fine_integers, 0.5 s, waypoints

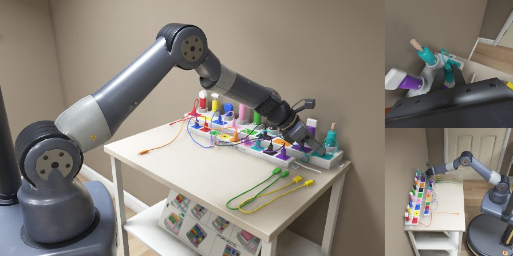R 798 80 52, 70 -30 -65, -38 -92 0, 23. Base. Camera 151 -653 481, 29 88 -37, 95 -31 0
79764,8023,5221,26552,-5281,12277,2271,0,0,0

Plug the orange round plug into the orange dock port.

77112,9202,8354,26748,-5270,12054,1851,-11,7,0
